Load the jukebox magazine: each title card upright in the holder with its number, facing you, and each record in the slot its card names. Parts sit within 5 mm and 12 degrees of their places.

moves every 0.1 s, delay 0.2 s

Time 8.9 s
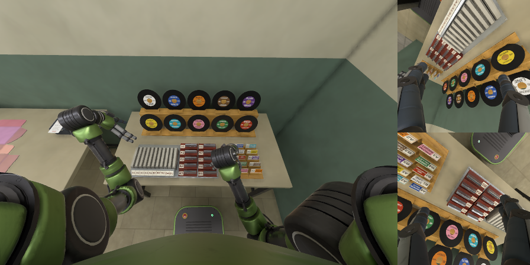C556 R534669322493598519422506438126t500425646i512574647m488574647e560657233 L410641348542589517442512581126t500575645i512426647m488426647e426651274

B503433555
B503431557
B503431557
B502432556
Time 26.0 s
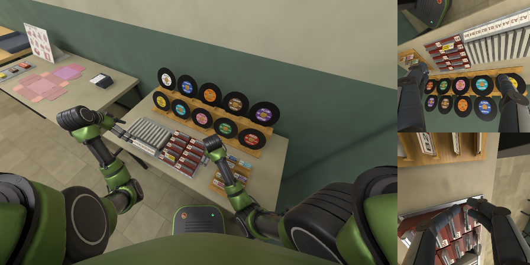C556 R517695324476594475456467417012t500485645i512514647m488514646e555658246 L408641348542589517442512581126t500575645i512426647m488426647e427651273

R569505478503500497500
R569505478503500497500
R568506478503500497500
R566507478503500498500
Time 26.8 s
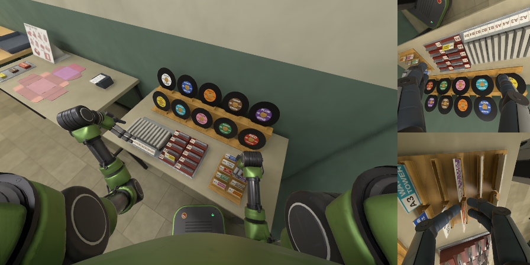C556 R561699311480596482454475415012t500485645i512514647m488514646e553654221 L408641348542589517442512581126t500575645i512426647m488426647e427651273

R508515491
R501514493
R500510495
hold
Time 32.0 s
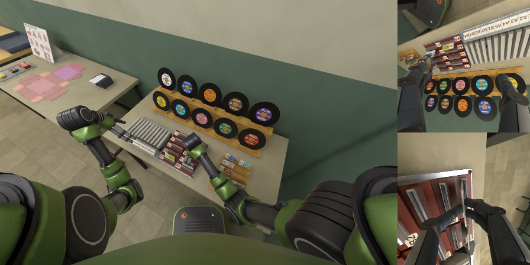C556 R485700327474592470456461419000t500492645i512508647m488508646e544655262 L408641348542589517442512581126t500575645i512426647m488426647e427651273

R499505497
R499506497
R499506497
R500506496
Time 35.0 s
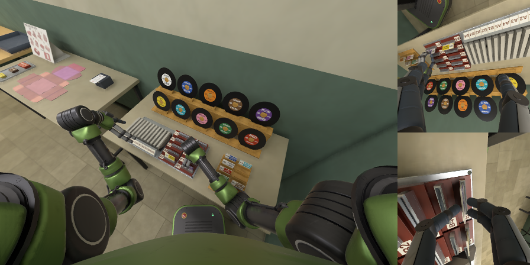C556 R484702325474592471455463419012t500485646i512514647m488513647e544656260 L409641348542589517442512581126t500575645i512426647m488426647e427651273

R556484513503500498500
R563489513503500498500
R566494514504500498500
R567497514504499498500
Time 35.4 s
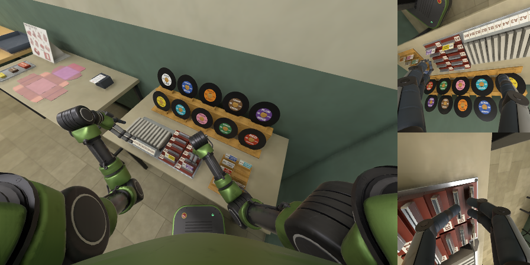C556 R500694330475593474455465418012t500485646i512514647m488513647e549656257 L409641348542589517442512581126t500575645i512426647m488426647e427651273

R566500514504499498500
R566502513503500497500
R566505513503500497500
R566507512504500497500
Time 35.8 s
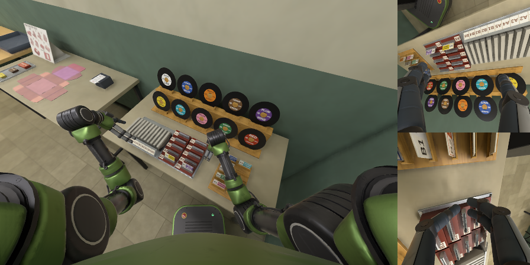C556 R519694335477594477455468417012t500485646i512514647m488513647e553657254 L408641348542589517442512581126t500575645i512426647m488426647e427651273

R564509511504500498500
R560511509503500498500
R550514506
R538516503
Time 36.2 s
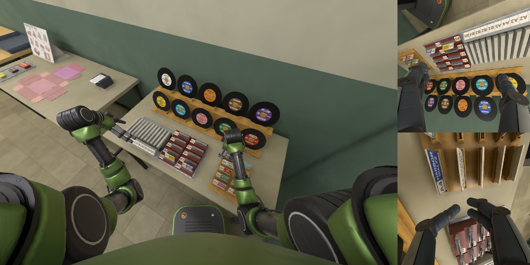C556 R544696340479596481454473415012t500485646i512514647m488513647e555657252 L408641348542589517442512581126t500575645i512426647m488426647e427651273

R522517499501500499500
R510517496
R501515494
R499512495
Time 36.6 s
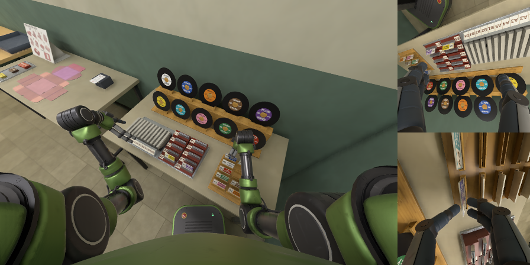C556 R556702341480596482454474415012t500485646i512514647m488513647e556657250 L408641348542589517442512581126t500575645i512426647m488426647e427651273

hold
R500503498
hold
R500500499
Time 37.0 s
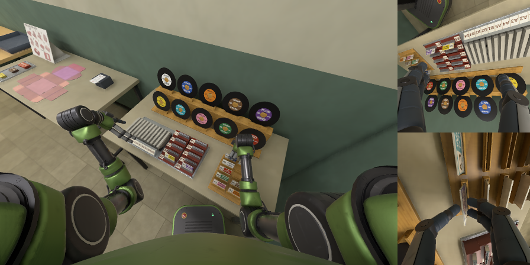C556 R556706340481596482454475415012t500485646i512514647m488513647e556657249 L408641348542589517442512581126t500575645i512426647m488426647e427651273

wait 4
R500499499
hold
hold
Rt500501500i500498500m500499500
Rt500505500i500494500m500494500
hold
Rt500505500i500493499m500494500
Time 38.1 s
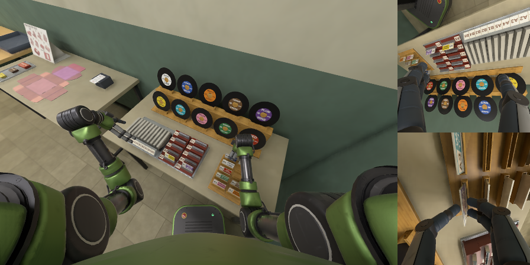C556 R555706340481596482454475415011t500485646i512514647m488513647e556657249 L408641348542589517442512581126t500575645i512426647m488426647e427651273

Rt500505500i500494499m500494500
R501496500t500501499i500498499m500498499
R502492501t500504498i500497498m500497498
R503485504t500507496i500495497m500495497
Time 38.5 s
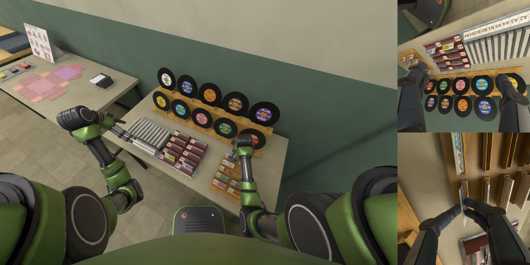C556 R555706340481596482454475415001t500490646i512508647m488507648e556657249 L408641348542589517442512581126t500575645i512426647m488426647e427651273

R504479506i500495498
R498475509
R489474512
R473476514t500505498m500495498
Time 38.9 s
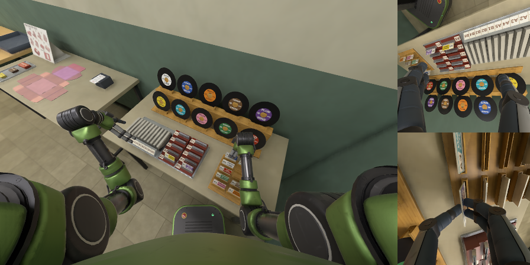C556 R556702341481596482454475415000t500491645i512507646m488507647e556657251 L408641348542589517442512581126t500575645i512426647m488426647e427651273

R457478515499500501500
R444483514498500502500
R436487512497500503500
R432491509496499503500
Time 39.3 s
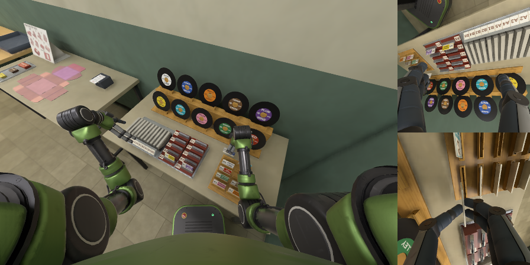C556 R549693346481596482454475415000t500491645i512508647m488507647e555657257 L408641348542589517442512581126t500575645i512426647m488426647e427651273

R430493506495499503500
R430495504495500503500
R430497503495500504500
R430499502495500504500
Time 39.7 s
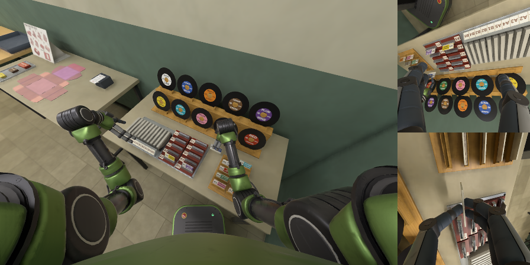C556 R523690350478595477455469416000t500491645i512508647m488507647e549654268 L408641348542589517442512581126t500575645i512426647m488426647e427651272

R429501502495499504500
R430503503495499503500
R430505504496500503500
R431507505497500503500
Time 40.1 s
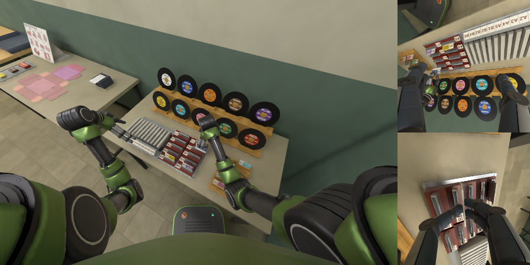C556 R502690350475593472456463418000t500491645i512508647m488507647e543652275 L408641348542589517442512581126t500575645i512426647m488426647e427651272

R432508506498500502500
R438509507
R446510508499500501500
R461511507
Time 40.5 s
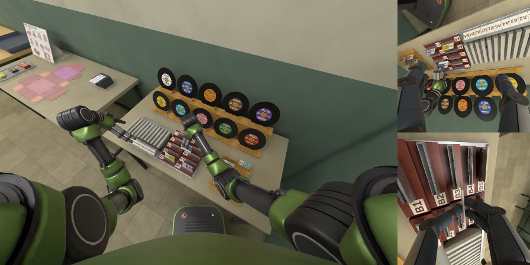C556 R475692353473590467458458420000t500491645i512508647m488507647e529644286 L409641348542589517442512581126t500575645i512426647m488426647e427651272

R475510505
R488507503
hold
hold
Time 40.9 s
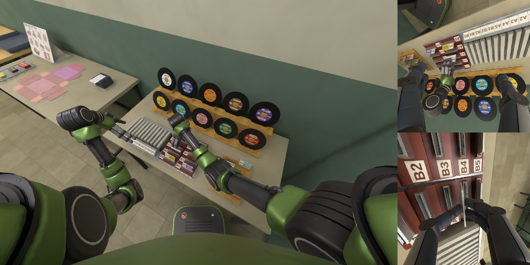C556 R462696355472590466458457420000t500491645i512508647m488507647e522638290 L409641348542589517442512581126t500575645i512426647m488426647e428651272

hold
hold
R501500498
R500500496
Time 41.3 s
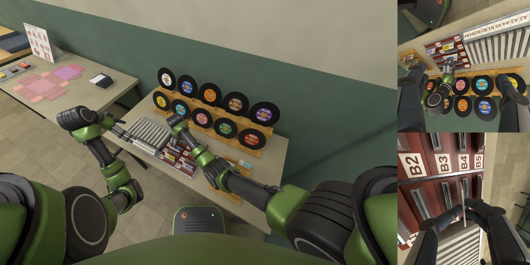C556 R461697355472590466458457420000t500491645i512508647m488507647e522638291 L409641348542589517442512581126t500575645i512426647m488426647e427651272

R499500494
R498500493500500501500
R498500493t500504499i500494498m500494497
R498501494
R498502495
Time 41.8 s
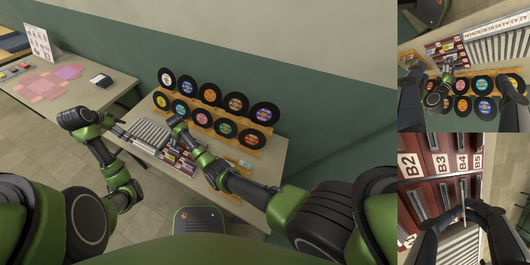C556 R461697354472590466458457420000t500491645i512508647m488507647e522639289 L409641348542589517442512581126t500575645i512426647m488426647e427651272

R499504496
R499505496
R500506496
R500506496
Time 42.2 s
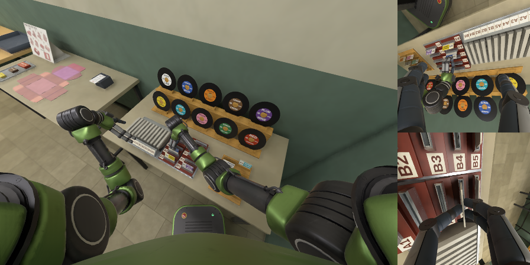C556 R460698353471590466459457420000t500491645i512507647m488507646e522639289 L409641348542589517442512581126t500575645i512426647m488426647e428651272

R500506497
R499506497
R499506497
R500505497
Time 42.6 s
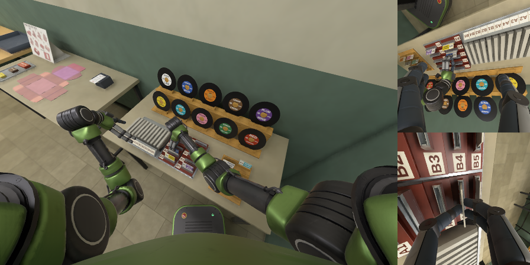C556 R459701352471590466459457420000t500491645i512507647m488507646e522639288 L409641348542589517442512581126t500575645i512426647m488426647e427651272

R500503497
hold
R501500499
hold
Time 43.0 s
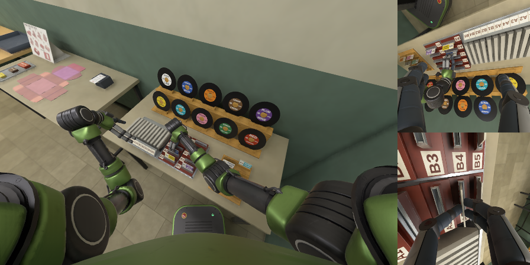C556 R459702351471590466459457420000t500491645i512507647m488507646e522639288 L409641348542589517442512581126t500575645i512426647m488426647e428651272

hold
hold
hold
hold
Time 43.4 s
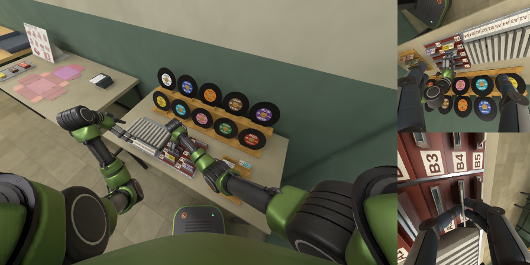C556 R459702351471590466459457420000t500491645i512507647m488507646e522639288 L409641348542589517442512581126t500575645i512426647m488426647e428651272

hold
R502499498
hold
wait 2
Rt500505498i500496498m500496498
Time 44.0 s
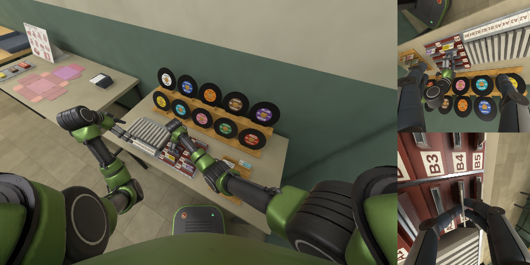C556 R459702351471590466459457420000t500491645i512507647m488507646e522640288 L409641348542589517442512581126t500575645i512426647m488426647e428651272

Rt500502499i500498499m500498499
Rt500499500i500501500m500501500
Rt500498500i500502500m500501500
Rt500497500i500503500m500503500
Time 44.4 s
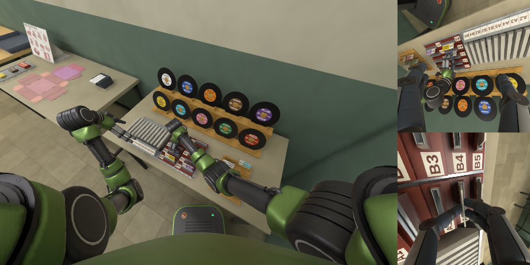C556 R459702351471590466459457420000t500490645i512508647m488508646e522640288 L409641348542589517442512581126t500575645i512426647m488426647e428651272

Rt500496500i500504500m500504500
Ri500505500m500505500
hold
hold
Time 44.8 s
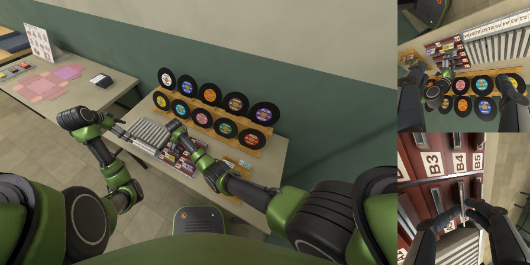C556 R459702351471590466459457420008t500486645i512512647m488511646e522640288 L409641348542589517442512581126t500575645i512426647m488426647e427651272

R501496500
R502492502
R507485502
R513481501
R524481495
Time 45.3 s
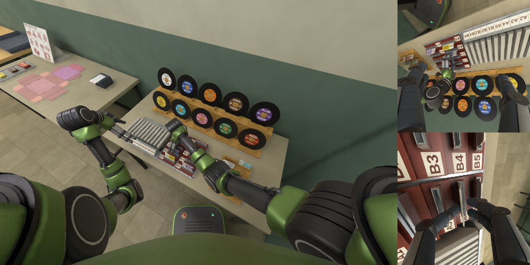C556 R459702351471590466459457420011t500485645i512514647m488513646e522640288 L409641348542589517442512581126t500575645i512426647m488426647e428651272

R537483488501500499500
R549488479502500499500
R557493472503500498500
R562498468504500498500
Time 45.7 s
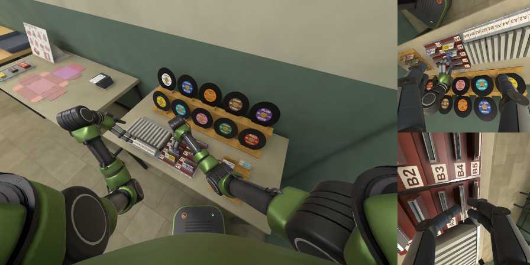C556 R468695350472590467458458420011t500485645i512514647m488513646e529645282 L409641348542589517442512581126t500575645i512426647m488426647e428651272

R563501466504500497500
R563503465504500497500
R562504465504500497500
R562505465504500497500
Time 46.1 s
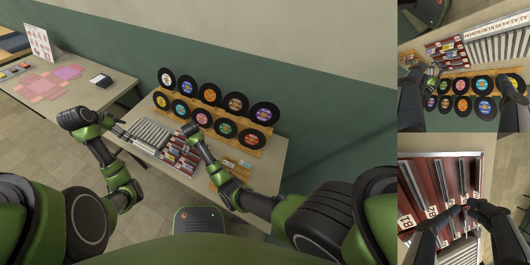C556 R488694340474592472457463418011t500485645i512514647m488513646e542654267 L409641348542589517442512581126t500575645i512426647m488426647e427651272

R562505464503501497500
R562505464503501497500
R562505464504500497500
R561506464504500497500
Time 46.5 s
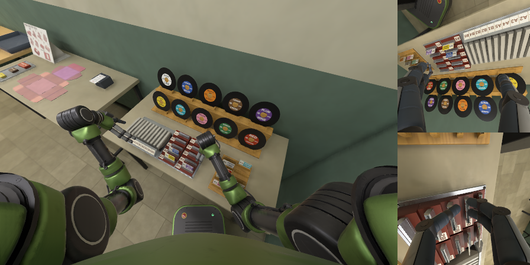C556 R509696328476594476455468417011t500485645i512514647m488513646e554657249 L408641348542589517442512581126t500575645i512426647m488426647e427651273

R559506464504500497500
R552507466
R543509470502500498500
R528512477
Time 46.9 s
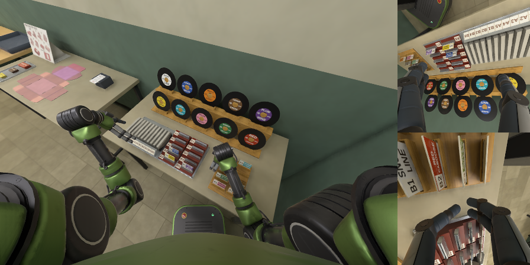C556 R529698317479596481454473415011t500485645i512514647m488513646e561656230 L408641348542589517442512581126t500575645i512426647m488426647e427651273

R515515484501500499500
R505515490
R501514493
R499510496
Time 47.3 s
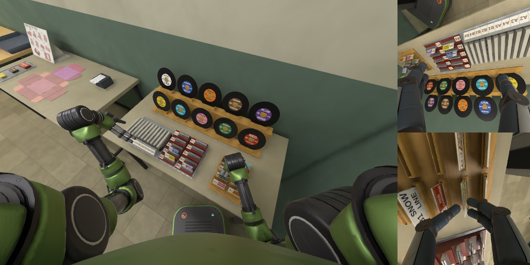C556 R538702310480596482454475415011t500485645i512514647m488513646e562654221 L408641348542589517442512581126t500575645i512426647m488426647e427651273

hold
hold
hold
hold
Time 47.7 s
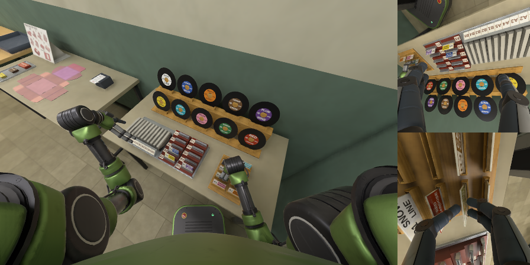C556 R538706308480596482454475415011t500485645i512514647m488513646e562654220 L408641348542589517442512581126t500575645i512426647m488426647e427651273

hold
hold
R500500499
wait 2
Rt500501500i500498500m500499500
R500499499t500504500i500495500m500495500
Ri500495500
Rt500504500i500494500m500495500
Rt500504500i500494500m500495500
Rt500504500m500495500
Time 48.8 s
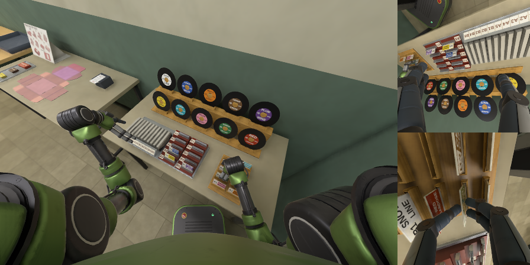C556 R538706308480596482454475415005t500488645i512510647m488510647e562654220 L408641348542589517442512581126t500575645i512426647m488426647e427651273

Rt500502499i500498498m500499499
Rt500505497i500495497m500497498
Rt500506497
R501497500t500506497i500494498m500495498
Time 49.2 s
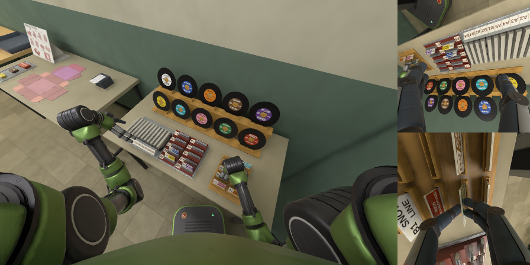C556 R538706308480596482454475415001t500490646i512508647m488508647e562654220 L408641348542589517442512581126t500575645i512426647m488426647e427651273

R502492502
R503485504
R504480506
R500477510
